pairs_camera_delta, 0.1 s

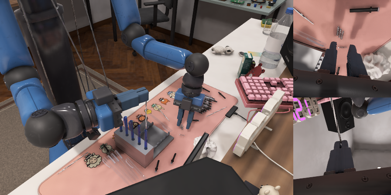R -10 -6 524, 87 -31 38, -49 -56 67, 2. L 137 94 793, -10 89 44, 91 27 -32, 24. Base. Camera 1375, 1 -77 -64

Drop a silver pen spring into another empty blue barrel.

R: position x=+0 y=+2 z=+2 rotation rx=+0.0 ry=-0.1 rz=+0.1 grip=-1 | L: position x=-1 y=+4 z=+2 rotation rx=+0.0 ry=-0.4 rz=-0.3 grip=-11 | base forward=+0 left=+0 turn_left=+0.0
